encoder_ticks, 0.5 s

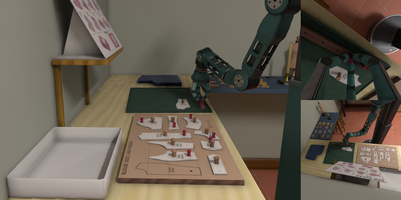R joints -6 18 96 -20 -79 -152, 535 7 38, 0 0 -100, -90 43 0, 12, tips 0 -15 153, 13 7 153, -11 6 152. Torso joints 673. Base. Camera -716 971 455, 85 -46 -27, -47 -88 0
1985,2252,3143,1824,1152,323,12,0,-15,153,13,7,153,-11,6,152,673,0,0,2048

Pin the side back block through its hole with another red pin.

1985,2256,3155,1825,1137,318,0,0,-4,148,-1,-1,146,2,-1,145,673,0,0,2048
